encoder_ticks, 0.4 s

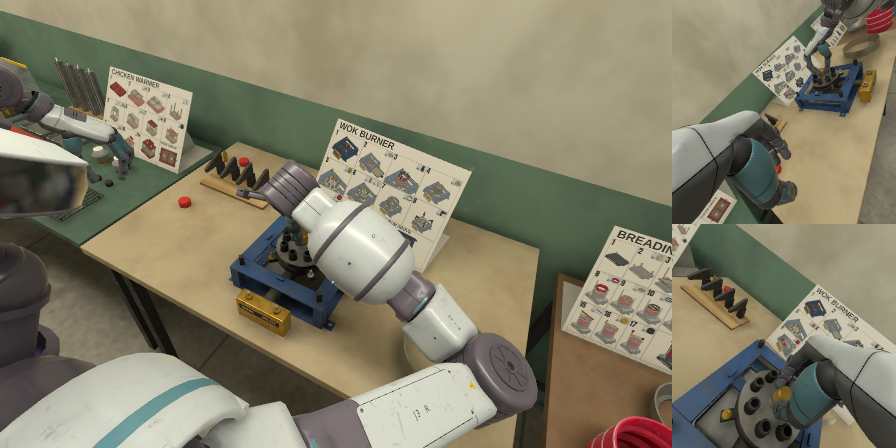R joints 94 36 -63 126 42 -96 64, 649 -16 146, 0 1 -100, 98 17 0, 19, tips 22 37 153, 34 75 155, 9 78 154. L joints 92 105 -56 129 106 -54 -11, 500 436 239, 0 1 -100, -82 57 1, 37, tips 22 -29 154, 34 -87 155, 9 -86 154. Torso joints 389. Base. Camera 102 -351 768, 67 30 -68, 46 -88 6
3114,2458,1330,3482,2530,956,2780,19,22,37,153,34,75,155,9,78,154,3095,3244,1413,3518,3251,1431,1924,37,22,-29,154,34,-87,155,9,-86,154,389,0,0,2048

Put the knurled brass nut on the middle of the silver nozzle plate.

3150,2383,1281,3457,2481,735,3094,4,23,51,149,32,67,153,9,72,152,3096,3245,1414,3519,3250,1430,1926,37,21,-29,154,34,-87,155,9,-87,155,389,0,0,2048
